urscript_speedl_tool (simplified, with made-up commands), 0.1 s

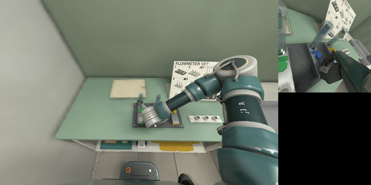R 122 569 252, 0 100 0, 79 0 61, 19, tips 16 30 124, 24 63 125, 6 65 125, -10 40 64, -21 39 57. Base. Camera 1479, 0 77 64, 100 0 0

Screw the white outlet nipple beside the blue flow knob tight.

speedl(in_tool([0.002, 0.000, -0.003, 0.03, -0.03, 2.02]), a=5)
rq_move(244)
set_thumb([-0.009, 0.006, 0.004])
set_index([0.000, -0.019, 0.005])
set_middle([0.004, -0.014, 0.004])
set_ring([0.000, 0.000, -0.013])
set_little([0.000, 0.000, 0.000])
set_base([0.000, 0.000, 0.00])
